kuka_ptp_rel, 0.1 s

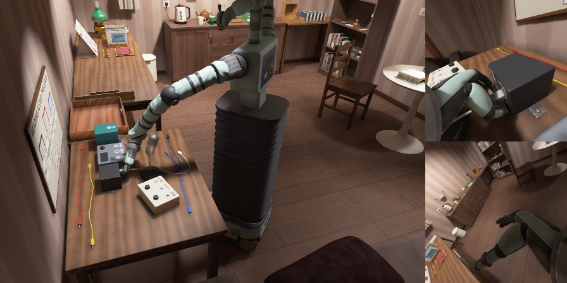R joints -10 147 28 134 114 -104 -101, 396 -361 525, 90 -32 -28, -42 -80 -43, 81, tips 13 -10 103, 18 89 104, 3 90 105. L joints 54 61 -111 55 -139 70 -19, 389 656 35, 32 38 -86, 68 -73 -7, 7, tips 15 -24 92, 15 -49 92, 5 -38 53. Torso joints 349. Base. Camera -474 1535 998, 34 -76 -55, -90 -43 4

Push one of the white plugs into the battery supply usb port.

L: PTP_REL {A1 0.01, A2 0.03, A3 -0.01, A4 0.07, A5 -0.03, A6 0.02, A7 0.04}
L: GRIP(0.0)
